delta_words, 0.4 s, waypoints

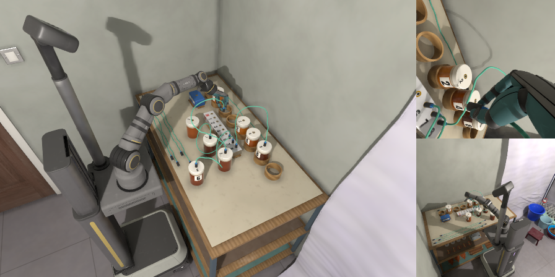R 92 939 1109, 21 86 -47, 91 0 41, 3, tips 16 27 105, 14 46 106, 6 38 52. Base. Camera 1187, 0 73 68, 100 0 0

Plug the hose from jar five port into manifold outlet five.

R right 24 down 101 away 1 tipnear 4 ccw 1 tipright 1 close 3t501526489i505473486m500500500
